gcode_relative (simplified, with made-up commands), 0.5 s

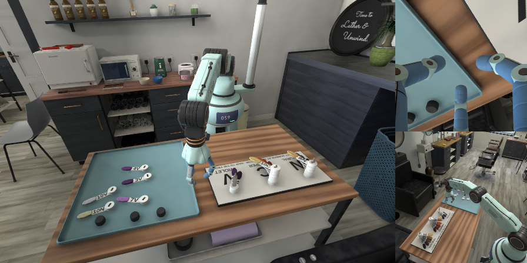R 616 -310 75, -1 0 -100, 92 39 -1, 44, tips 0 -31 146, 26 15 146, -26 15 146. Base. Camera 1091 -395 567, -83 16 -53, 21 98 -3

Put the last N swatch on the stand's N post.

G91 G1 X-1.3 Y-9.0 Z-15.9 A-0.3 B-0.3 C2.4 S45.1
